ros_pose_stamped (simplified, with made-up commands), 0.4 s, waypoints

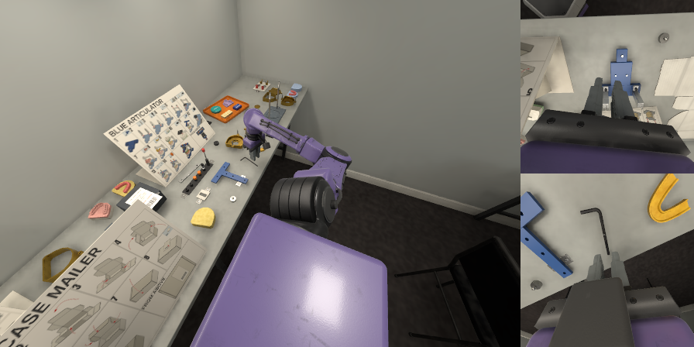R 336 -597 63, 0 0 -100, -34 -94 0, 17. L 399 401 181, 0 0 -100, 22 98 0, 19. Base. Head -67 52. Camera 80 -69 673, 25 -57 -79, -92 -40 0
right_pose: {position: {x: 0.3363, y: -0.5965, z: 0.0630}, orientation: {x: -0.985, y: 0.171, z: 0.000, w: 0.001}}
right_gripper: {position: 0.0170}
left_pose: {position: {x: 0.3991, y: 0.4008, z: 0.1807}, orientation: {x: 0.110, y: 0.994, z: 0.000, w: 0.001}}
left_gripper: {position: 0.0185}
base: {forward: 0.0000, left: 0.0000, turn_left: 0.000}
head: {pan: -1.163, tilt: 0.905}

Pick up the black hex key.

right_pose: {position: {x: 0.3404, y: -0.5980, z: 0.0129}, orientation: {x: -0.985, y: 0.171, z: 0.000, w: 0.001}}
left_pose: {position: {x: 0.3991, y: 0.4007, z: 0.1816}, orientation: {x: 0.110, y: 0.994, z: 0.001, w: 0.001}}
